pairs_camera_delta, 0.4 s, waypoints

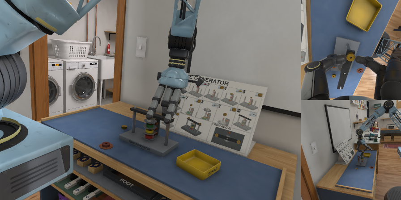R 68 57 822, -14 98 14, -37 8 -93, 23, tips 0 -24 158, 30 121 160, 0 22 160, -30 123 159. Camera 411, 9 -96 -26

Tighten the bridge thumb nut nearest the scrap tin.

position x=+0 y=+0 z=+0 rotation rx=+0.2 ry=-5.0 rz=-1.5 grip=-7 thumb thumb_x=+0 thumb_y=+2 thumb_z=-1 index index_x=+0 index_y=+3 index_z=-3 middle middle_x=+0 middle_y=-5 middle_z=-2 ring ring_x=+0 ring_y=+1 ring_z=-1
